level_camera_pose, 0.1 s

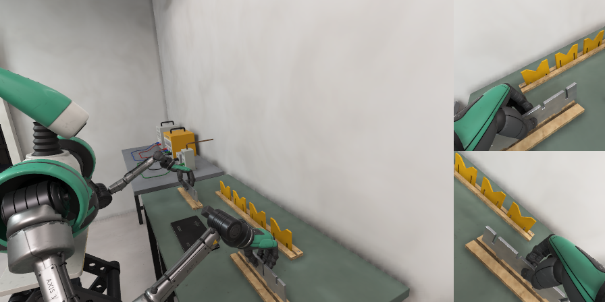R 50 474 596, 3 99 14, 79 -11 61, 1, tips 16 38 124, 20 55 126, 5 53 125, -13 49 122, -28 51 109. L -232 478 1185, 20 93 -29, -95 12 -29, 1, tips 15 -38 124, 20 -55 126, 4 -52 125, -12 -49 122, -28 -51 109. Base. Camera 548, -2 25 97, 100 8 0
R513619399503599514579489561001t500500500i500500500m500500500r500500500l500500500 L442620546520593471405512471001t500500500i500500500m500500500r500500500l500500500 B500500500

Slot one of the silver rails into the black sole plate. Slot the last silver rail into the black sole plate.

R511615400501599514568489573000t500519492i500488495m500497499r501497499l500501500 L445617534520593471405512471000t502482493i500512496m500504498r501503498l500499500
